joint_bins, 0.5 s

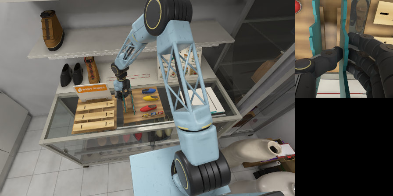R joints -3 46 22 105 -22 32 -52, 671 239 1048, -1 7 -100, 1 100 7, 0, tips 0 -12 175, 30 12 177, 0 11 178, -30 11 178. Torso joints 727. Base. Head -12 53. Camera 12 188 1870, 59 -12 -80, -20 -98 0

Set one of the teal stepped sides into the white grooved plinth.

134 115 135 129 133 140 124 0 128 128 128 128 128 128 128 128 128 128 128 128 128 128 128 128 128 128
